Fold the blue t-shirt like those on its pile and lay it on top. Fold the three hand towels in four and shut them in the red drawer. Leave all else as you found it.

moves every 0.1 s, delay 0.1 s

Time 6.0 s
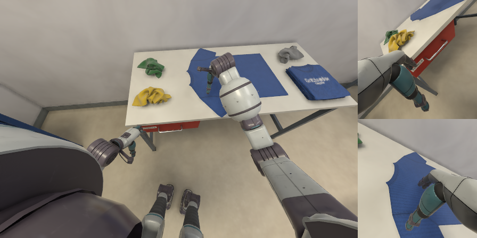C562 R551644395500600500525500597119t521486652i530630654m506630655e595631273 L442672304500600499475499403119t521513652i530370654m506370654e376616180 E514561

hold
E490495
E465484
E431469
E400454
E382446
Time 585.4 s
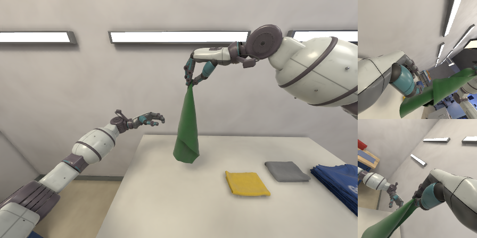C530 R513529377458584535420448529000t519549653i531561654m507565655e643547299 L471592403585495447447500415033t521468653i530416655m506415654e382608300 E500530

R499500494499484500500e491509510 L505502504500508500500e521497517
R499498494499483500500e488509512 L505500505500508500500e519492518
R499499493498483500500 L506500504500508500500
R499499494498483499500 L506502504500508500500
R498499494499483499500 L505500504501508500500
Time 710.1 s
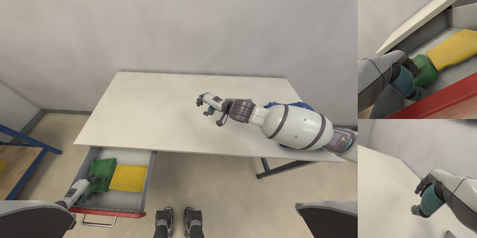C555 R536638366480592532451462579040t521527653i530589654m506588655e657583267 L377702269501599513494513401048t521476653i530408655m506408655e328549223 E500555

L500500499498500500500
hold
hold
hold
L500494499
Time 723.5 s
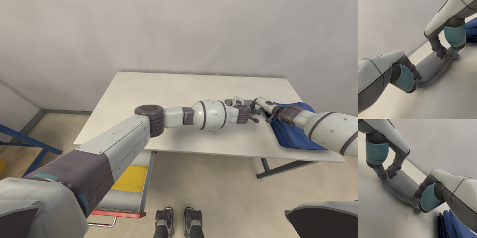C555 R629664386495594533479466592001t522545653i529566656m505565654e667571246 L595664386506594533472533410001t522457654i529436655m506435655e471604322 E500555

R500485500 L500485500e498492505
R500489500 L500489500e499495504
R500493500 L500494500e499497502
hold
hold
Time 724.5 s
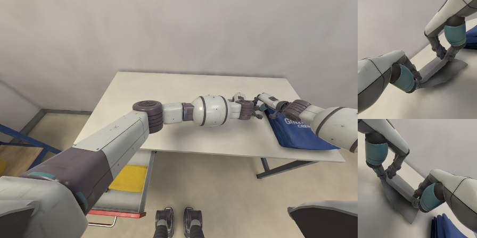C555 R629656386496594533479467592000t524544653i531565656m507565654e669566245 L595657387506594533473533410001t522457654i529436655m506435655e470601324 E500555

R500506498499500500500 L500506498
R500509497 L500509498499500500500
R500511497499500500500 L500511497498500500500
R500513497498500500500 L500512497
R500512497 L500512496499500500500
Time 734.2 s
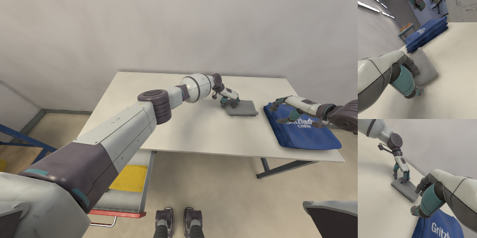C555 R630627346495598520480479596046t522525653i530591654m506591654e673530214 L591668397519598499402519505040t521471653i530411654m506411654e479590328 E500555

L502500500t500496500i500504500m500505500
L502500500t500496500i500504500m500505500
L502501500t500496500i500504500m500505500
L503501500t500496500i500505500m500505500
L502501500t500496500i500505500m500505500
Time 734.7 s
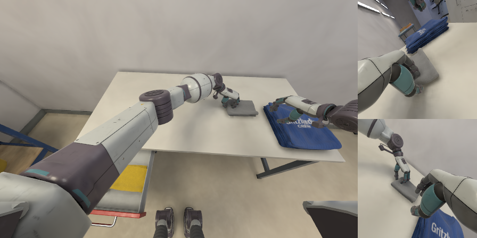C555 R630627346495598520480479596046t522525653i530591654m506591654e673530214 L593667397519598499402519505029t521466653i530416654m506417654e480590327 E500555

L502501500t500496500i500505500m500505500
L502501500t500496500i500505500m500505500
L502500500t500496500i500505500m500505500
L502500500t500495500i500505500m500506500
L502501500t500495500i500506500m500506500
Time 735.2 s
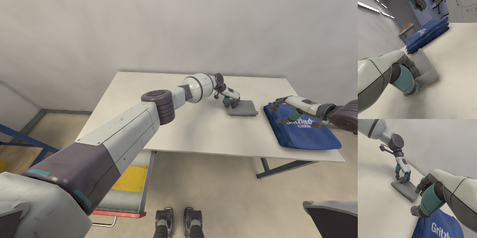C555 R630627346495598520480479596046t522525653i530591654m506591654e673530214 L594667397519598499402519505017t522461653i530423655m505423655e482589327 E500555

Lt500494500i500506500m500506500
Lt500493499i500507499m500507499
Lt500492499i500508499m500507499
Lt500497499i500508499m500502499
Lt500490497i500507498m501504498
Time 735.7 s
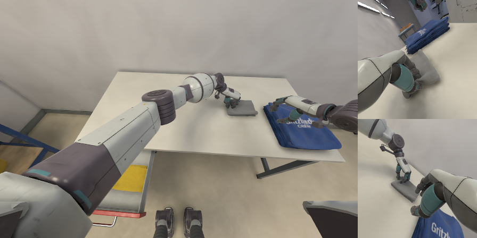C555 R630627347495598520480479596046t522525653i530591654m506591654e673530214 L595667397519598499402519505008t522458654i530429655m505430655e483589327 E500555

Lt502475492i500515494m501509496
Lt504463485i499523489m501514494
Lt505461483i499525488m501514493
hold
Lm501513494
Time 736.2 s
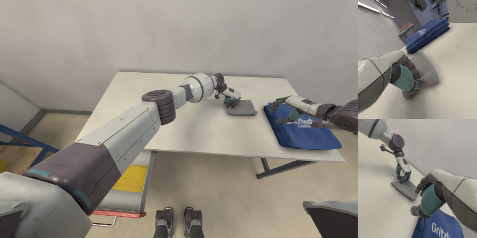C555 R630627346495598520480479596046t522525653i530591654m506591654e673530214 L595667397519598499402519505002t520454653i528431655m506432655e483589327 E500555

L500500501500500499500
L500495501500500498500
L499489501500500497500
L498483501500500495500
L498479500499500494500
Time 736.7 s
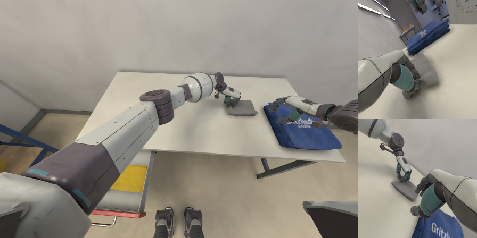C555 R630627346495598520480479596046t522525653i530591654m506591654e673530214 L595664397522598499403522506002t520454653i526431655m506433655e480589327 E500555

L498478499499500493500e481499506
L498478500500500492500e480495507
L497479501499500492500e481496506
L497481500499500493500e485499504
L497486500499500494500e488501502
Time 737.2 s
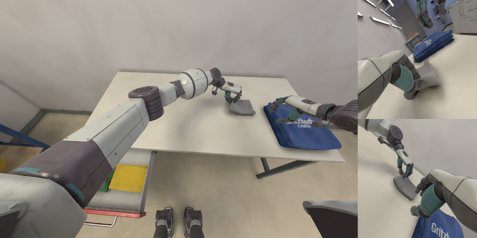C555 R630627347495598521480479596046t522525653i530591654m506591654e673530214 L594652397534594499406534505002t520454653i526431655m506432655e469588331 E500555

L499490500e493499502
L500497499e497500501
Le499501500
L500499501500500499500
hold
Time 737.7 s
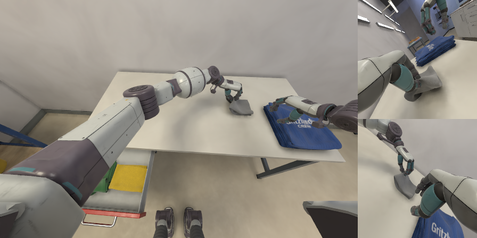C555 R630627346495598520480479596046t522525653i530591654m506591654e673530214 L594648397539592498408539505002t520454653i526430655m506432655e466588332 E500555

hold
hold
hold
R500500500 L501494500
L502486499500500499500
L502476500
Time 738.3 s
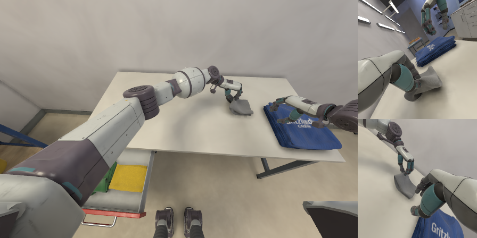C555 R630627346495598520480479596046t522525653i530591654m506591654e673530214 L594647397539592498408539505002t520454653i526430655m506432655e465588332 E500555

L502471499500500498500e493486507
L502468499e491485507
L500470499499501498500e491487506
L498470498
L497469498
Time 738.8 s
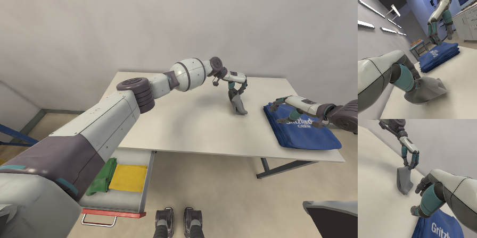C555 R630627346495598520480479596046t522525653i530591654m506591654e673530214 L595632397542591498409542505002t520453653i526430655m506432655e461581335 E500555

L495468495500500499500
L492471494
L492476495e484485505
L493483496
L497491498
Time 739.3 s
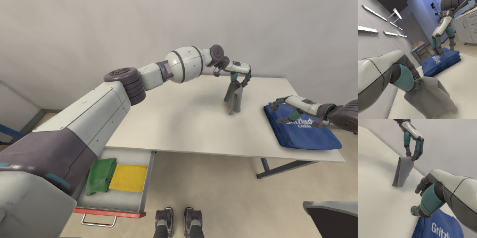C555 R630627346495598520480479596046t522525653i530591654m506591654e673530214 L592616394542591498410542505002t520453653i526430655m506432655e453573338 E500555

hold
hold
L500500500
hold
hold
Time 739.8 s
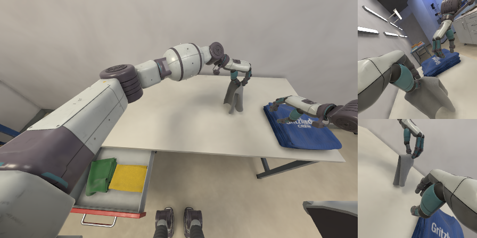C555 R630627346495598520480479596046t522525653i530591654m506591654e673530214 L591614394542591498410543505002t520453653i526430655m506432655e451572338 E500555

L499500500
L499500500
hold
hold
hold
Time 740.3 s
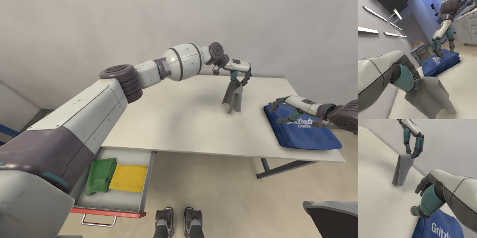C555 R630627346495598520480479596046t522525653i530591654m506591654e673530214 L591614394543590498410543505002t520453653i526430655m506432655e451572338 E500555

hold
hold
hold
hold
hold
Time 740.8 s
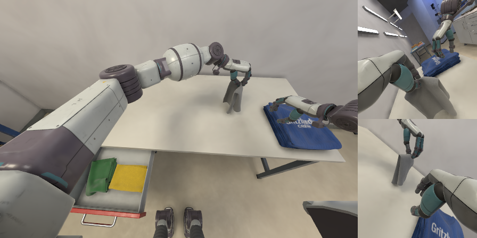C555 R630627346495598520480479596046t522525653i530591654m506591654e673530214 L591614394542590498410543505002t520453653i526430655m506432655e451572338 E500555

hold
hold
hold
hold
hold
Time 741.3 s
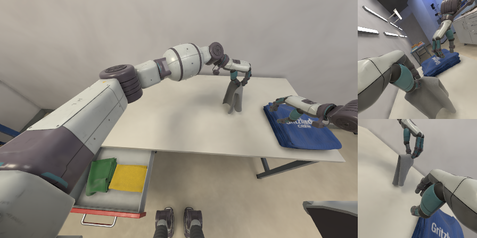C555 R630627346495598520480479596046t522525653i530591654m506591654e673530214 L591614394543590498410543505002t520453653i526430655m506432655e451572338 E500555

hold
hold
hold
hold
hold
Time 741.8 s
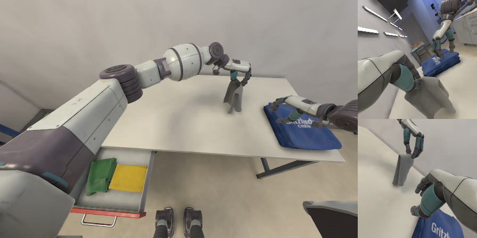C555 R630627346495598520480479596046t522525653i530591654m506591654e673530214 L591614394543590498410543505002t520453653i526430655m506432655e451572338 E500555

hold
hold
hold
hold
hold
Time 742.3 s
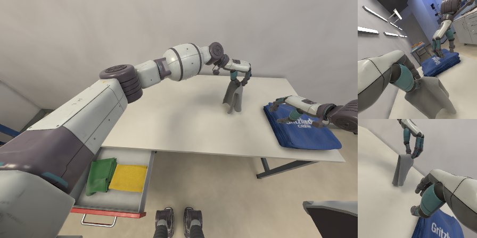C555 R630627346495598520480479596046t522525653i530591654m506591654e673530214 L591614394543590498410543505002t520453653i526430655m506432655e451572338 E500555

hold
hold
hold
hold
hold
